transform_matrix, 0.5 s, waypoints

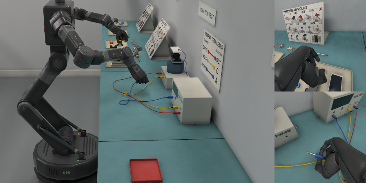R 504 -285 62, 24 43 -87, 56 -80 -24, 2, tips 19 34 106, 20 57 108, 7 45 63, -10 43 56, -22 42 51. L 420 305 162, 22 -30 -93, -80 -60 0, 14, tips 17 -26 106, 17 -68 108, 6 -43 74, -10 -40 66, -21 -39 59. Base. Camera 245 -2320 823, 10 92 -37, 99 -10 2
right matrix: 0.795 0.555 0.245 0.504 0.426 -0.798 0.427 -0.285 0.432 -0.235 -0.870 0.062; gripper: 0.002; thumb: 0.019 0.034 0.106; index: 0.020 0.057 0.108; middle: 0.007 0.045 0.063; ring: -0.010 0.043 0.056; little: -0.022 0.042 0.051
left matrix: 0.558 -0.799 0.224 0.420 -0.740 -0.601 -0.302 0.305 0.376 0.002 -0.927 0.162; gripper: 0.014; thumb: 0.017 -0.026 0.106; index: 0.017 -0.068 0.108; middle: 0.006 -0.043 0.074; ring: -0.010 -0.040 0.066; little: -0.021 -0.039 0.059
base: 0.000 0.000 0.000

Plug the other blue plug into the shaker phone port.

right matrix: 0.919 0.202 0.339 0.540 0.073 -0.931 0.358 -0.229 0.388 -0.304 -0.870 0.062; gripper: 0.000; thumb: 0.019 0.041 0.102; index: 0.020 0.049 0.103; ring: -0.011 0.043 0.056; little: -0.021 0.042 0.051
left matrix: 0.557 -0.799 0.225 0.419 -0.739 -0.601 -0.305 0.305 0.379 0.003 -0.925 0.163; gripper: 0.016; middle: 0.006 -0.043 0.073; little: -0.021 -0.039 0.058
